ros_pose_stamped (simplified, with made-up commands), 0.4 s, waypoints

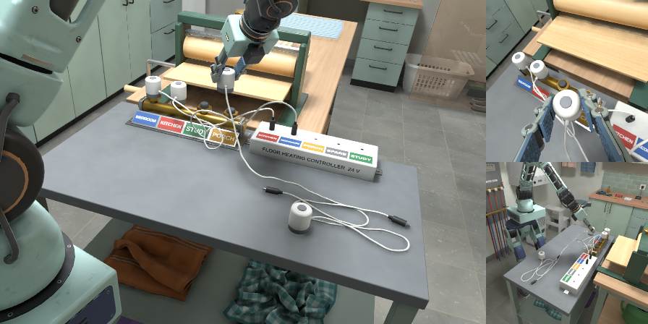R 647 101 199, 37 54 -76, 83 -56 0, 40. Base. Camera -116 -367 538, 74 39 -55, 51 -86 8
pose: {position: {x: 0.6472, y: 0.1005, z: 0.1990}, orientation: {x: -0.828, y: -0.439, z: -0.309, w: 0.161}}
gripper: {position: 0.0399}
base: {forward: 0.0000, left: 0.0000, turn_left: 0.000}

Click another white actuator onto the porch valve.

pose: {position: {x: 0.6954, y: 0.1122, z: 0.1542}, orientation: {x: -0.829, y: -0.437, z: -0.310, w: 0.162}}
gripper: {position: 0.0008}
base: {forward: 0.0004, left: 0.0000, turn_left: 0.000}
